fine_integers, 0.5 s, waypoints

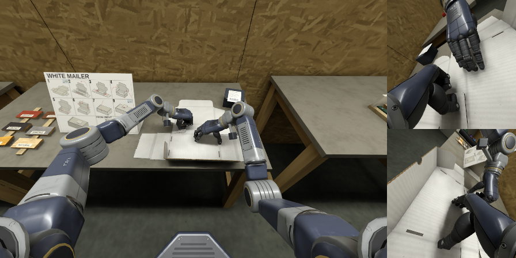R 549 -70 15, 2 3 -100, 18 98 3, 96, tips 16 -13 122, 21 105 124, 4 107 125, -13 107 122, -28 103 103. L 645 28 12, 5 -17 -98, -31 93 -17, 0, tips 17 -24 106, 20 -35 72, 5 -40 64, -9 -40 66, -21 -39 59. Base. Head 0 48. Camera 108 1 592, 67 0 -74, 0 -100 0
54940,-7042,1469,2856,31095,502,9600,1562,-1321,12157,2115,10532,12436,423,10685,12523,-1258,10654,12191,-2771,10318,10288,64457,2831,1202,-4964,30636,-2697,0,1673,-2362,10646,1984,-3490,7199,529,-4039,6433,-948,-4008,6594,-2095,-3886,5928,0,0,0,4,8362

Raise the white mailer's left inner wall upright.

54613,-7209,-607,2740,31370,88,8958,1221,-760,12263,2110,10554,12440,469,9224,12815,-1252,10651,12194,-2766,10367,10252,64647,7585,6800,-4996,30815,-1784,44,1728,-2341,10616,1962,-3528,7219,538,-4060,6460,-950,-4006,6593,-2066,-3885,5920,3,-13,-4,5,8354
